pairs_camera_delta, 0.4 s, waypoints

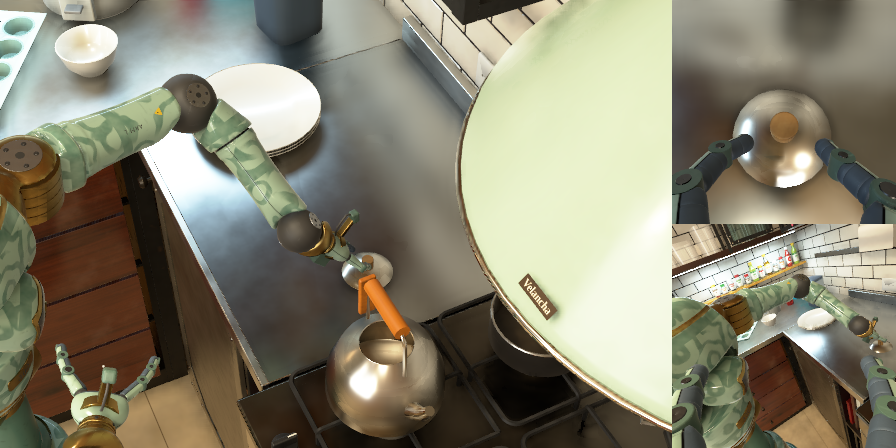R -243 143 1147, -6 -61 79, 97 16 19, 83, tips 0 -50 96, 0 49 97. L 37 54 1755, 54 25 80, 56 61 -57, 35, tips 0 23 96, 0 -22 97. Camera 1376, -1 -68 -74

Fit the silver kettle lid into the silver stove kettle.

R: rotation rx=+0.0 ry=+0.1 rz=+0.0 | L: position x=+9 y=+9 z=+20 rotation rx=+0.0 ry=+0.1 rz=+0.0 grip=-9 thumb thumb_x=+0 thumb_y=-4 thumb_z=+1 index index_x=+0 index_y=+6 index_z=+0
